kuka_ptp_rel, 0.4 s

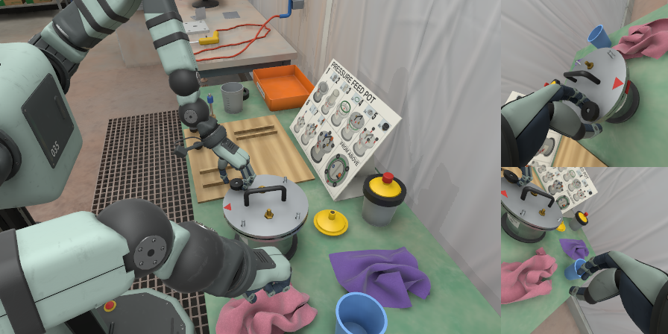R joints 151 70 27 118 42 -3 -71, 469 -312 259, 0 0 -100, 91 42 0, 22, tips 13 22 105, 20 56 105, 5 56 105, -8 34 56. L joints 128 4 28 120 12 24 -22, 462 43 164, 1 1 -100, -87 50 0, 38, tips 12 -14 105, 20 -65 105, 6 -64 105, -9 -34 55. Torso joints 811. Camera 427 -577 719, 9 77 -63, 99 -14 -3

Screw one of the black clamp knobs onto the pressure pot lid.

R: PTP_REL {A1 -0.12, A2 -0.25, A3 0.11, A4 0.09, A5 -0.07, A6 0.09, A7 0.26}
R: GRIP(22.2)
L: PTP_REL {A1 -0.03, A2 0.21, A3 -0.14, A4 0.04, A5 -0.20, A6 0.02, A7 -0.26}
L: GRIP(36.8)
